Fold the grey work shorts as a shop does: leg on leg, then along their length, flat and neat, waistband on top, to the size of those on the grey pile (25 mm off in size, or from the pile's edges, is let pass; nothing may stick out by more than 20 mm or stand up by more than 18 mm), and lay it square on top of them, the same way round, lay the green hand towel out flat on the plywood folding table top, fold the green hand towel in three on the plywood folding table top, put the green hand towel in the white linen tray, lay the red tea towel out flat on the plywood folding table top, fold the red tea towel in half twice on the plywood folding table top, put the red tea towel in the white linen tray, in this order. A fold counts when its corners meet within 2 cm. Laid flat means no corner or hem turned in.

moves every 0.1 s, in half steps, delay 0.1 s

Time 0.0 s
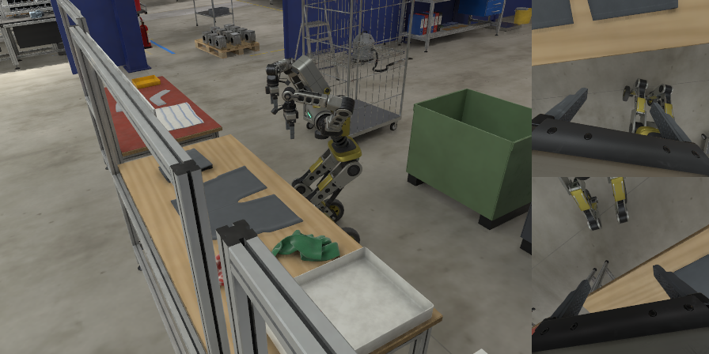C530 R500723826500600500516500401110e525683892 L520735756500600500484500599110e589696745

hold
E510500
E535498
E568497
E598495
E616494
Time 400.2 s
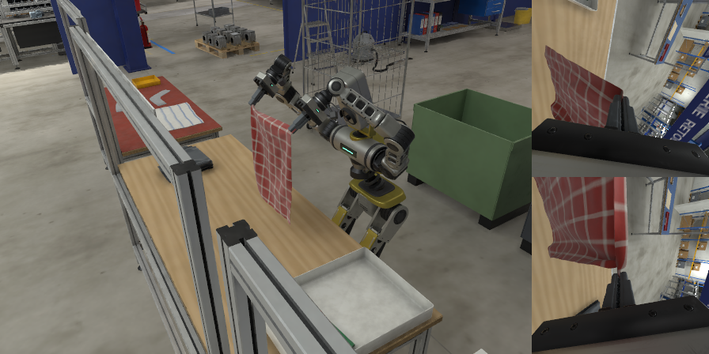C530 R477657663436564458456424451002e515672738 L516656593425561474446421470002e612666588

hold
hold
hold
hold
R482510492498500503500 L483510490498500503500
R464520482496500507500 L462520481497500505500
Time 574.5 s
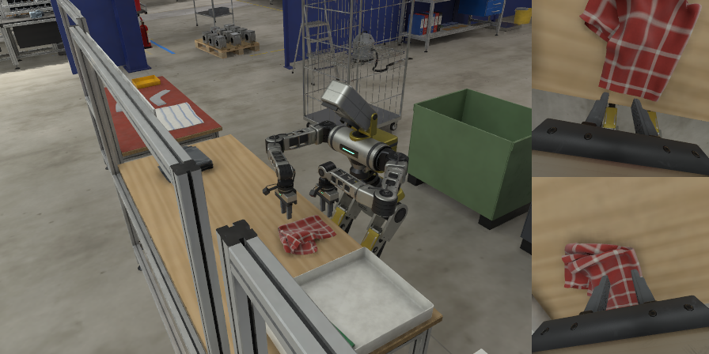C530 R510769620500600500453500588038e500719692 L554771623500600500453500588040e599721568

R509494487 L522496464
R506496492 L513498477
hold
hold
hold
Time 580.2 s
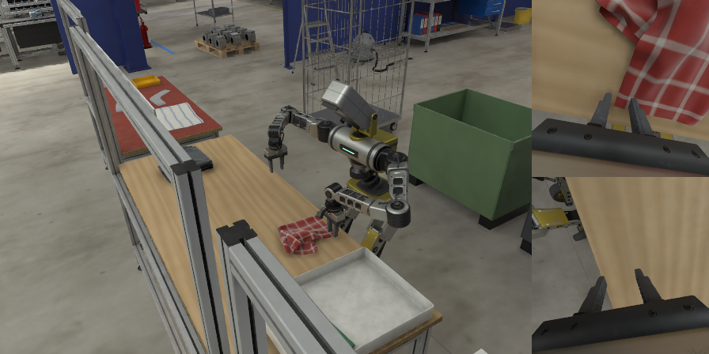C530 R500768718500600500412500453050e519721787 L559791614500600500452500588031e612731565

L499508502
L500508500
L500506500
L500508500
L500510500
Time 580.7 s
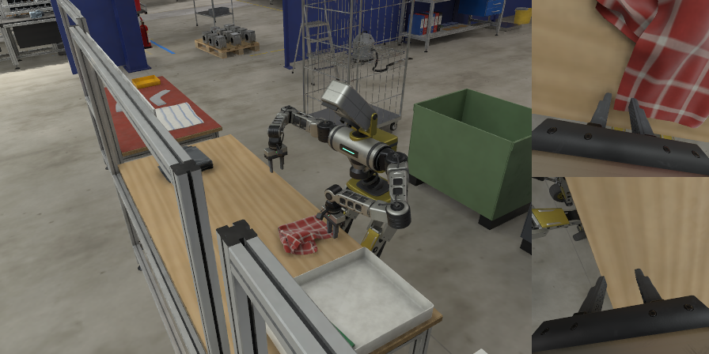C530 R500768718500600500412500453050e519720787 L559793614500600500453499588031e612732565

L500500500
hold
hold
hold
hold
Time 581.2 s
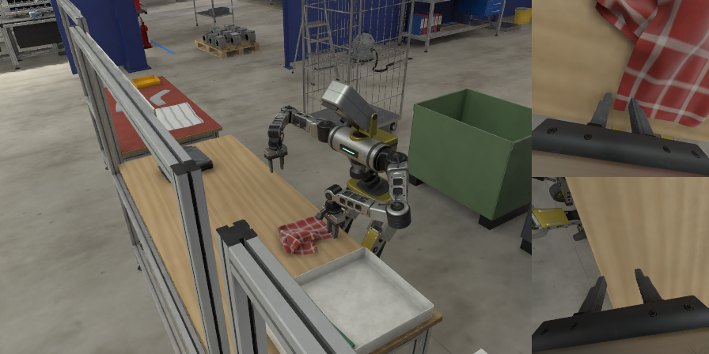C530 R500768718500600500412500453050e519721787 L559793614500600500453499588031e612732565

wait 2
L501502498503500502500
L501504498506500502500
L500504500504500501500
L500504500502500501494
hold
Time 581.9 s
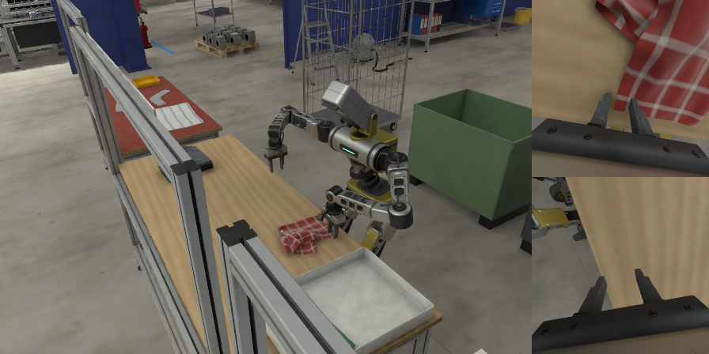C530 R500768718500600500412500453050e519720787 L559793614498600504453496588031e614733564

L501504498
L501506498
L501506498498500499496
hold
L502504497498500499497
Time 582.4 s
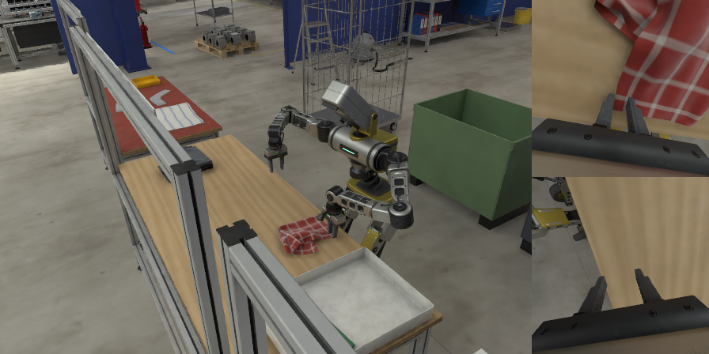C530 R500768718500600500412500453050e519720787 L559793614498600504453495588022e614733564

hold
L501506498500500500497
hold
L501506498498500499494
L501504498
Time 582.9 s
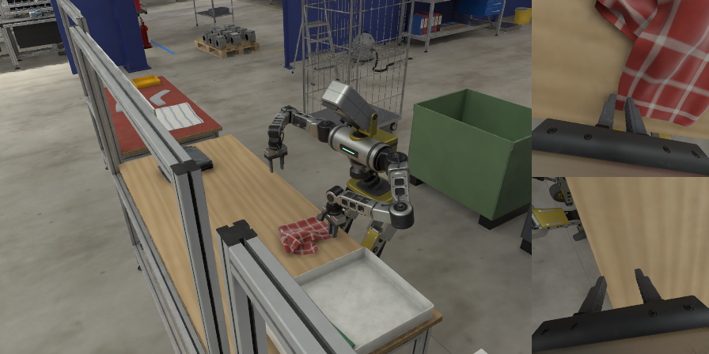C530 R500768718500600500412500453050e519720787 L559793614497600504453495588012e615733564

L502504497498500499497
L502506497
L503506499498500499495
L503506499499500497495
L501506498
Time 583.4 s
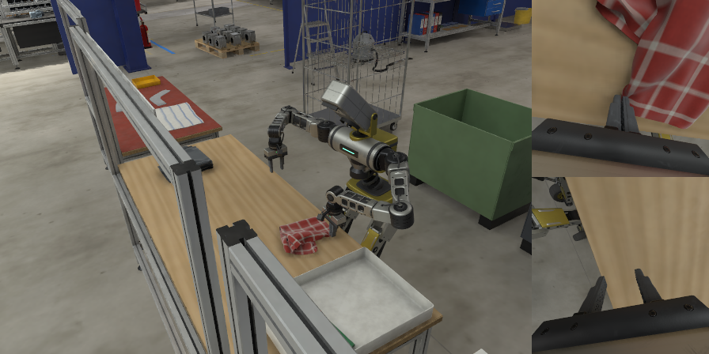C530 R500768718500600500412500453050e519720787 L559793614498600504453496588002e615733564

hold
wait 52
L502494501498498499500
L499482504
L495474507496500499500
L495472507
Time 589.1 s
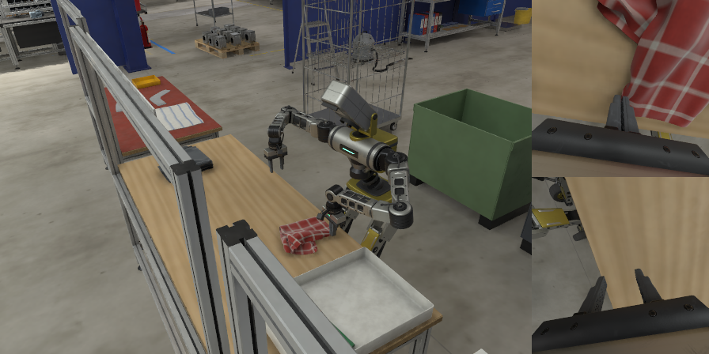C530 R500768718500600500412500453050e519721787 L559792614499600504452496588002e614732564

L497474508498500499500
L497474508497500498500
L495472507
L495476507498500499500
L498486506
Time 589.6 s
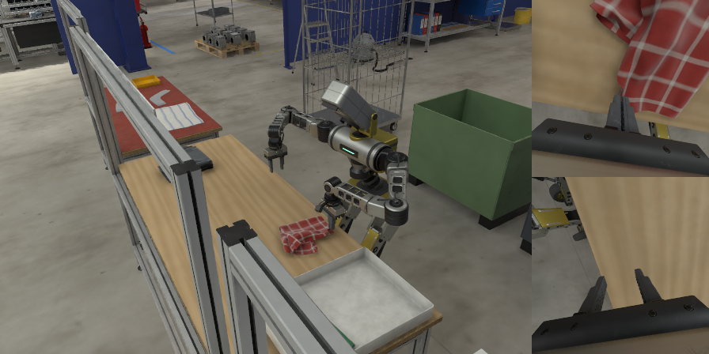C530 R500768718500600500412500453050e519721787 L558784616500600500452500588002e609729565

L499496502
hold
hold
hold
R497500505 L496480509
R496500509 L489462519
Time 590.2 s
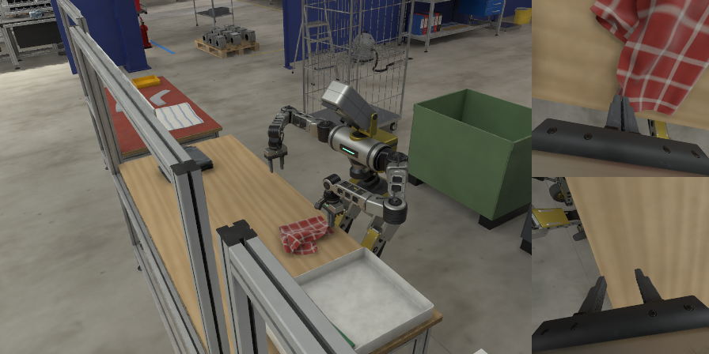C530 R500768718500600500412500453050e519721787 L558782617500600500452500588002e608728565

R495500511 L486456524
R495500511 L486458524
R494500508 L485460526
R494500508 L482462529
R495500511 L480464532
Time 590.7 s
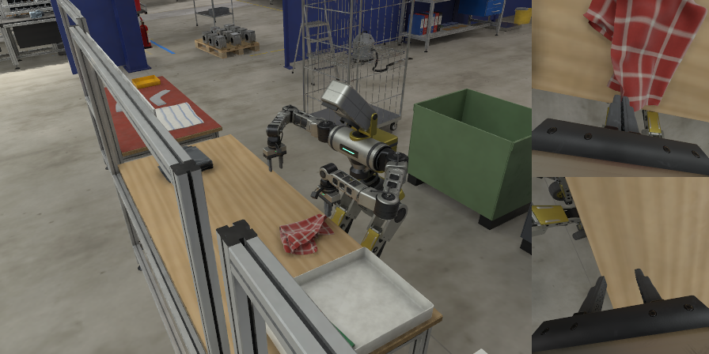C530 R499768721500600500412500453050e521720789 L554771623500600500452500588002e600723568

R495500511 L479468534
R496500509 L478472536
R494500508 L478474539
R494500508 L477476540
R497500508 L476478539
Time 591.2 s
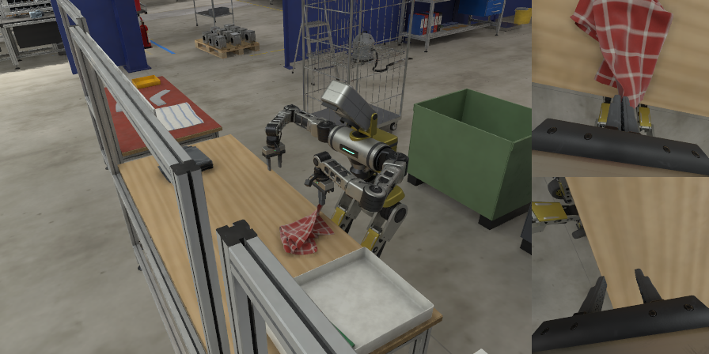C530 R497768723500600500412500453050e523720790 L549762633500600500452500588002e588718574

R498500506 L476482539
R498500506 L476484542
R497500505 L475490543e463484533
R497500505 L475494543
L475500543
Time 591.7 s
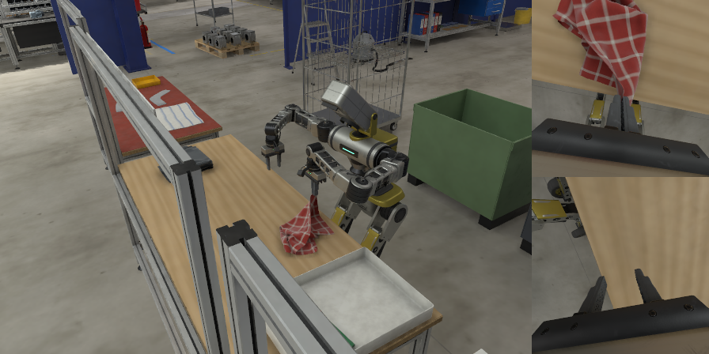C530 R496768725500600500412500453050e524719791 L542757644500600500452500588002e577714583

R499500502 L477506545
R499500502 L477512545
R499500502 L476516542
L477520540
L477522540
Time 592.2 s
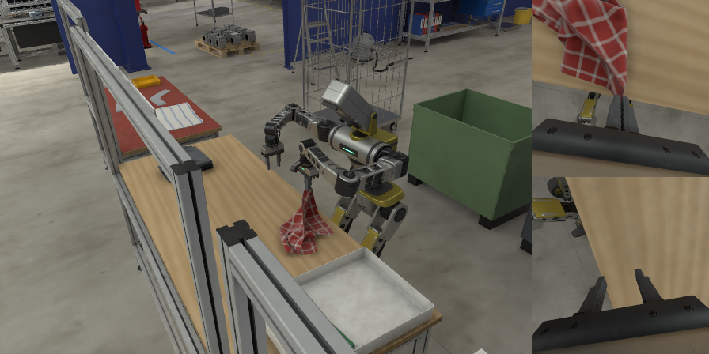C530 R496768726500600500412500453050e525719791 L535760656500600500452500588002e568714593

L478524539
L480526540
L480528537
L481532535
L483534532
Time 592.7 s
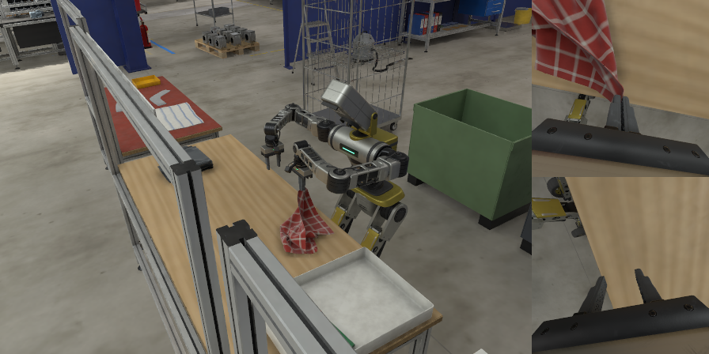C530 R496768726500600500412500453050e525719791 L529767667501600500452501588002e561717603

L484536530
L484538530
L485540529
L489542526
L489542524
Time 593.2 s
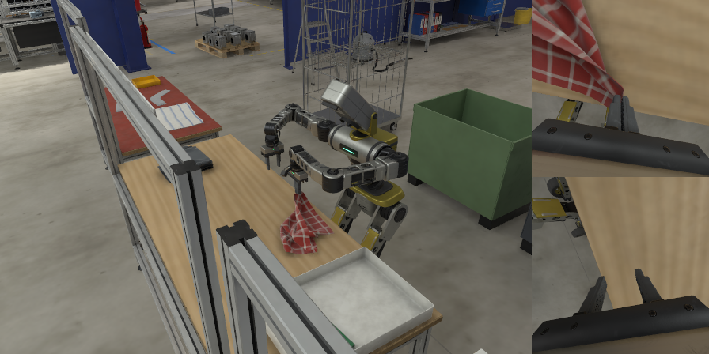C530 R496768726500600500412500453050e525719791 L525777676501600500452500588002e557722612

L490544522
L492542519
L497526512
hold
hold
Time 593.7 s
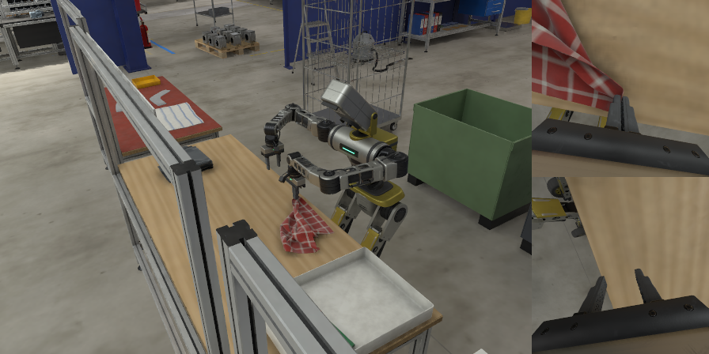C530 R496768726500600500412500453050e525719791 L522788681500600500452500588002e556727618

hold
R499500502 L500500500
R497500508 L495506507
R494500513 L492510512
R491500513 L490512515
R491500513 L489510516
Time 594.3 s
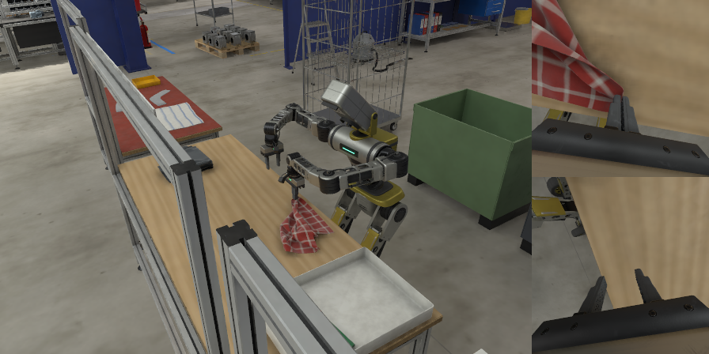C530 R495768727500600500412500453050e526719792 L522789683500600500452500588002e555728619

R490500515 L489508516502498501500
R489500516 L489504519503498502500
R490500515 L488502518505500503500
R490500515 L488502518505500503500
R490500515500498500500 L486502520505500503500
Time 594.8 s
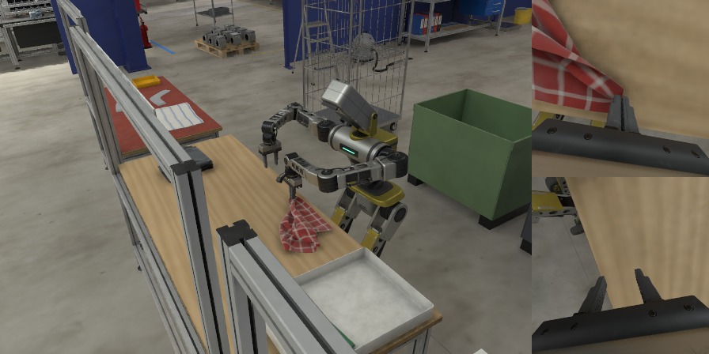C530 R492768731500600500412500453050e528719794 L518791687499600502452498588002e554729624

R489500516 L486500520505500503500
R489500516e508506506 L488500518505500503500
R490500515 L488500518505500503500
R491500513 L488500518505502503500e504534512
R491500513 L490500515505500503500e508552510
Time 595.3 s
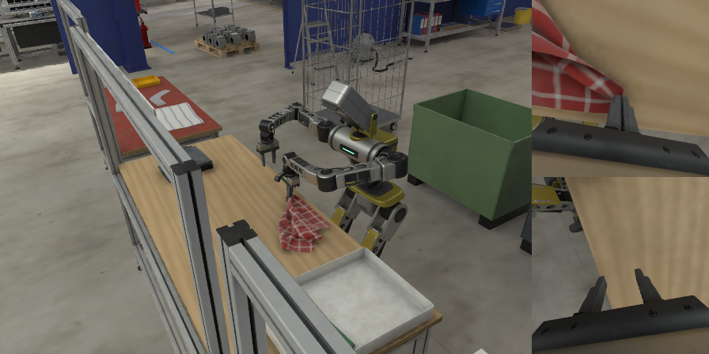C530 R489768736500600500412500452050e530719795 L515791693496600507452492587002e554730627

L494502505e505536506
hold
R500500500
hold
hold
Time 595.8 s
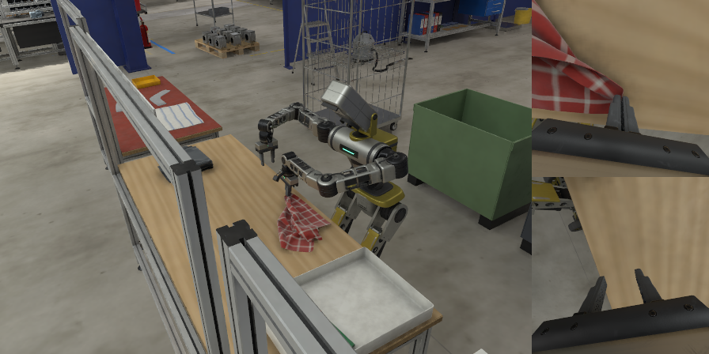C530 R488768737500600500412500452050e531719795 L513791694495599509452490587002e555738629

hold
hold
L501496498500500500525
L503490495500500500530
L505466493
L503446492500498500503
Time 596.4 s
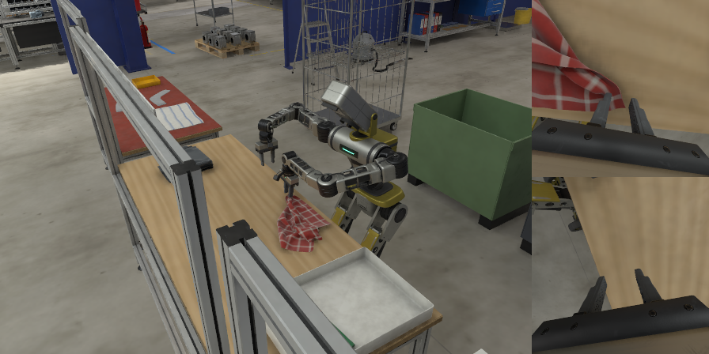C530 R488768737500600500412500452050e531719795 L514789694495599509452490587032e555737628

R502498497 L504446491498492499500
R507500490 L507458486499482497500
R512500482 L513472477498474496500
R514500476 L519480469498468496503
R518502471 L524482461498466496500
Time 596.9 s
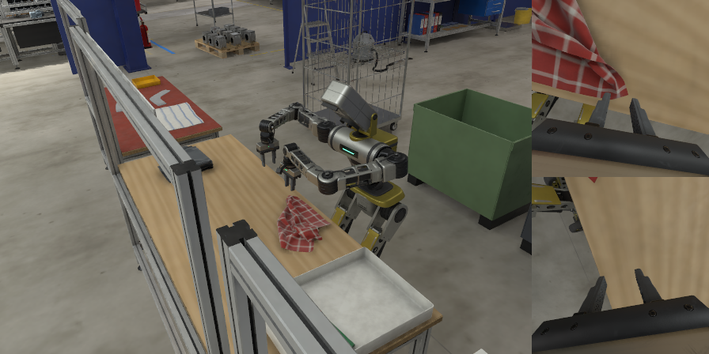C530 R490768734500600500412500452050e530719795 L516777689495600507439492579038e555731624

R521502466 L529484454496466495500
R523502463 L531486448496464495500
R526502459 L533488445498466496500e516484445
R527502458 L537488443498466496500e518484445
R526502459499500502497 L537490443496466495504e521494449
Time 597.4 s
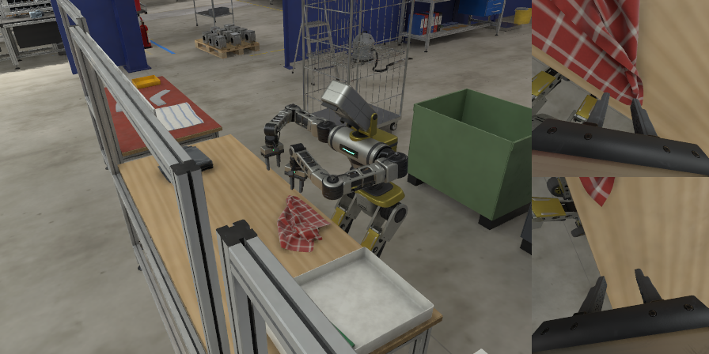C530 R496768724500600500412500452050e524720791 L525773675497600503416496554038e558729612

R524504461 L535494446496466495500e522500454
R524502461 L532496449498466496500e524486451
R525504464 L532498454498466496500
R524504465 L529500457499466497500
R524504465 L528500459501464498500
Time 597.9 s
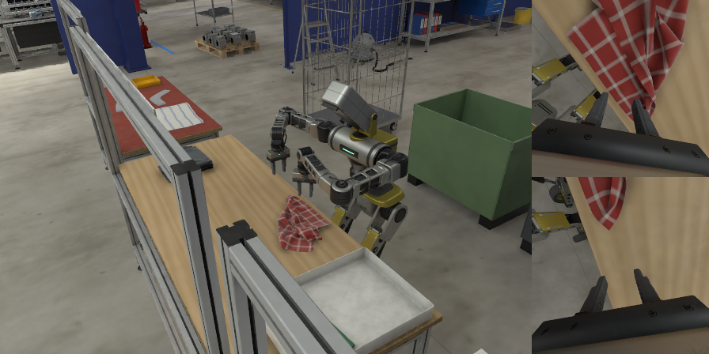C530 R503769715499600500412499452047e516721785 L533772662500600500404500527042e564727598

R524504465 L528502459500464500500
R525506466 L529504462498466499503
R525508467 L529504464498466499500
R527508465 L529506464500466500500
R527508465e469500460 L529508464500466500500
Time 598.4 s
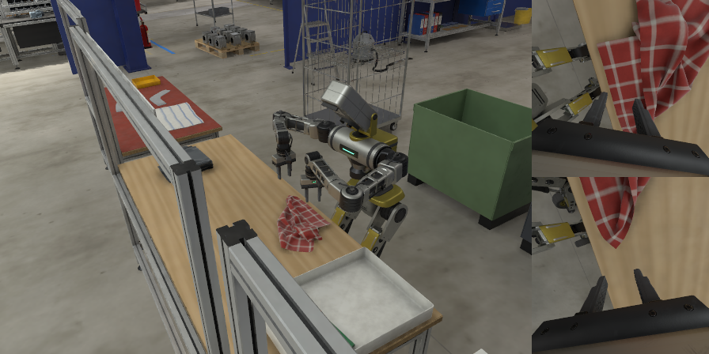C530 R510771704499600500412499452047e508723777 L542772651500600500401500490045e572728587

R528510466 L529508464501466498500
R528510466 L531510465501466498500
R529510464 L530514467498464499500
R528508466 L528514470498468499500
R516506480 L518508481500480500500
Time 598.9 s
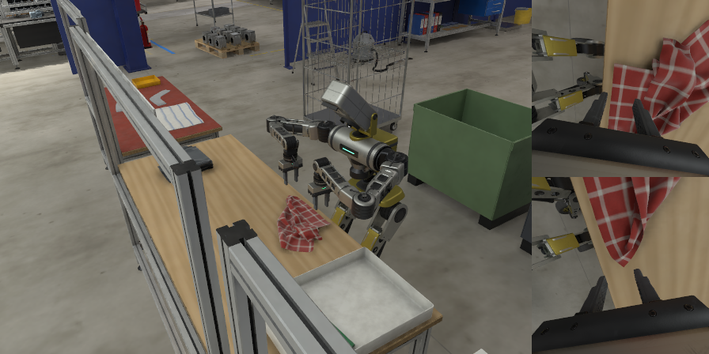C530 R518774694499600500412499452047e500724765 L550775641500600500410500457045e582730578

hold
hold
hold
R504516498501498498495 L502514501500502500497
R509532494501494498492 L503530502500502500494
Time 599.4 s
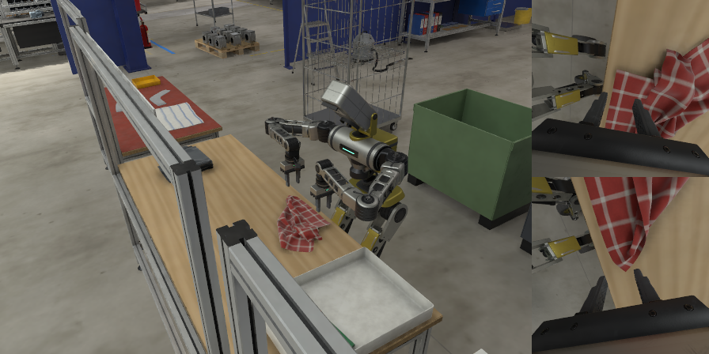C530 R520774693499600500412499452047e498725761 L552776639500600500412500452045e585731576

R511540495500492500500 L504536501
R511538495500492500496 L504534501500500500497
R511538495500492500500 L503534502
R509538494500492500497 L503534502500500500496
R509538494500492500500 L504534501
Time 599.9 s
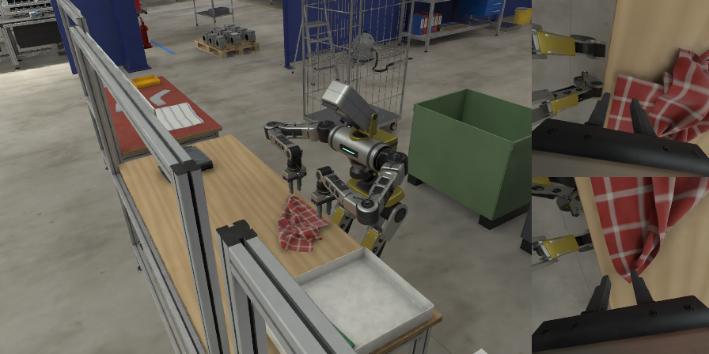C530 R522785691500600500416500446032e497730759 L553786640500600500412500453032e587736576

R509536494498494499500 L504530501
R507522497498496499500 L503518502
hold
L500500500
L500500500
hold
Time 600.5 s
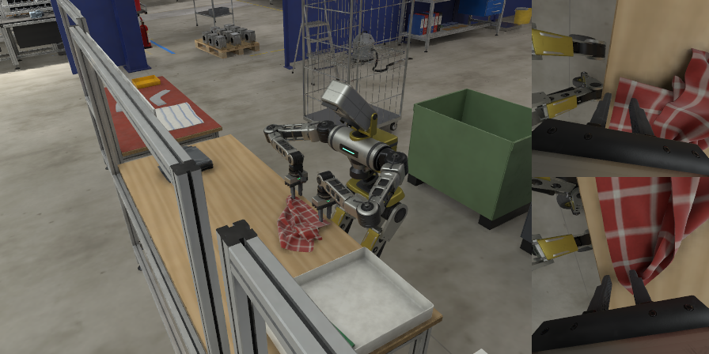C530 R524791690501600500418501442032e497734757 L554791640500600500412500453032e588739576

hold
R498502499 L500502500
R498504499 L500506500
R500508500 L500508500
R500508500 L500508500
R500508500 L500508500
R500508500 L500508500
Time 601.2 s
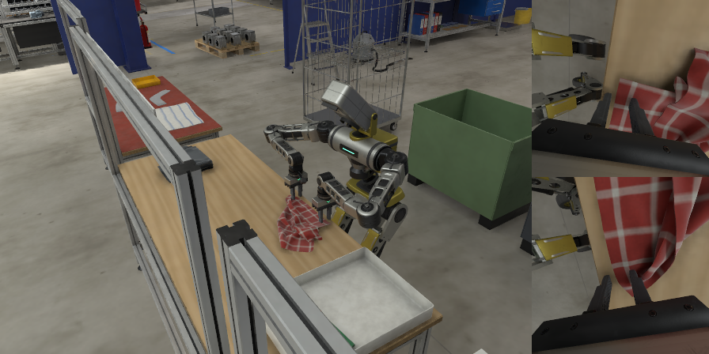C530 R524793690501600500418501442032e497734757 L554793640500600500412500453032e588740577

R500508500501500503500 L500508500498500499500
R500508500 L500508500
R500500500501500498500 L500500500500500500500
hold
hold
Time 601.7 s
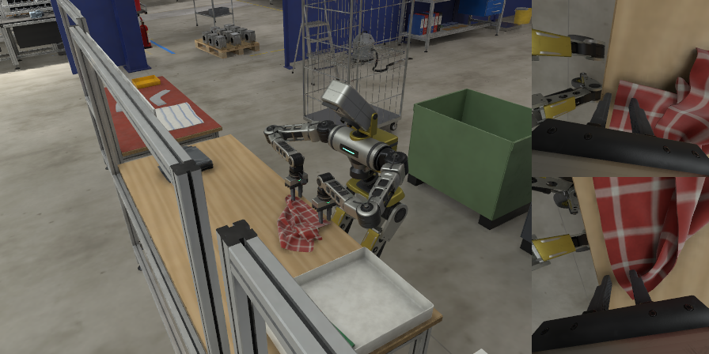C530 R524794690500600500418500442032e497735757 L554794640500600500412500453032e588740577

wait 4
R500504500 L500502500
R500506500 L500504500
R500508500500500500500
R500508500500500500495 L500506500500500500495
R499506502
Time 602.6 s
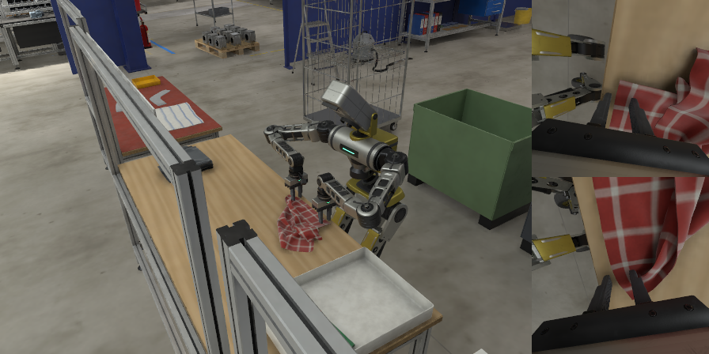C530 R524794690500600500418500442032e497735757 L554794640500600500412500453032e588740577

hold
hold
R502506501501500498496 L500506500501500498495
hold
R501506503501500498492 L500504500501500498493
hold
